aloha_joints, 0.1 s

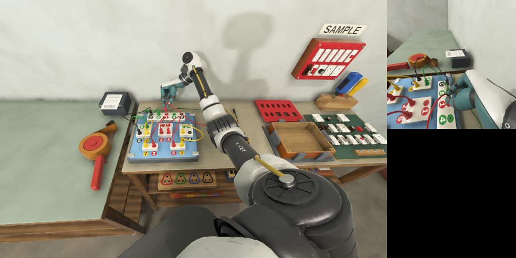R joints 53 28 66 69 -100 -15, 586 -297 109, -29 49 -82, 86 51 0, 0, tips 15 37 125, 17 53 126, 7 44 67, -10 42 60, -21 40 54. Torso joints 284. Base. Head -38 46. Camera 96 -54 578, 48 -42 -77, -61 -79 5
[0.922, 0.490, 1.151, 1.207, -1.739, -0.261, 0.00, 0.015, 0.037, 0.125, 0.017, 0.053, 0.126, 0.007, 0.044, 0.067, -0.010, 0.042, 0.060, -0.021, 0.040, 0.054, 0.284, 0.000, 0.000, 0.000, -0.662, 0.806]

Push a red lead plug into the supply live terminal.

[0.924, 0.490, 1.146, 1.206, -1.738, -0.264, 0.00, 0.016, 0.044, 0.123, 0.018, 0.045, 0.124, 0.007, 0.044, 0.067, -0.010, 0.042, 0.060, -0.021, 0.040, 0.054, 0.284, 0.000, 0.000, 0.000, -0.662, 0.806]
